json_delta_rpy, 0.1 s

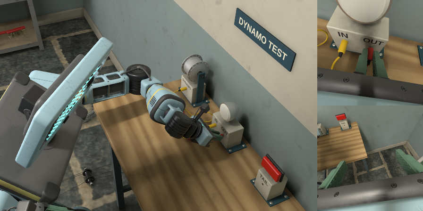R 351 -327 368, 79 24 -56, 37 -92 12, 110. L 674 274 64, 69 40 -60, 50 -87 1, 13. Base. Camera 551 -675 1067, -7 73 -67, 99 10 0

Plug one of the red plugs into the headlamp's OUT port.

{"left": {"position": {"x": 4.0, "y": 1.6, "z": -0.7}, "grip": 0.00}, "base": {"forward": -0.3, "left": -0.1, "turn_left": 0.0}}
